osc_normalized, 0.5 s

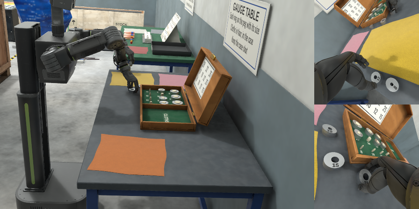R 460 60 13, 0 0 -100, 71 -71 0, 35, tips 12 16 104, 21 64 105, 5 63 105, -8 33 51, -17 33 46. L 417 464 66, 0 0 -100, -82 57 0, 50, tips 13 -8 105, 20 -71 105, 5 -70 105, -8 -34 56, -18 -33 50. Base. Camera 471 -1783 703, 7 92 -39, 100 -5 7

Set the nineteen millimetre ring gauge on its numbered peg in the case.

[0.001, 0.000, 0.127, 0.000, 0.000, 0.000, 0.50, 0.000, 0.000, 0.000, 0.000, 0.000, 0.000, 0.000, 0.000, 0.000, 0.001, 0.002, -0.014, -0.003, 0.007, -0.013, 0.000, 0.000, 0.000, 0.000, 0.000, 0.000, -0.25, 0.000, 0.000, 0.000, 0.000, 0.000, 0.000, 0.000, 0.000, 0.000, 0.000, 0.000, 0.000, 0.000, 0.000, 0.000, 0.000, 0.000, 0.000]
